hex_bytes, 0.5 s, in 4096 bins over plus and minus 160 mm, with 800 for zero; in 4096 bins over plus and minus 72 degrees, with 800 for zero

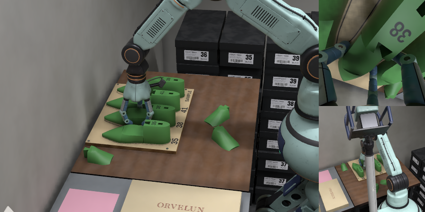R -114 1020 1450, -4 100 -4, -8 -5 -100, 59, tips 0 -55 146, 21 17 148, -23 17 148. Base. Camera 1858, -2 56 83, 100 4 0

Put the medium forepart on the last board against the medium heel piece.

8017FD8448008008007468005D085993299386D6C199286F800800800
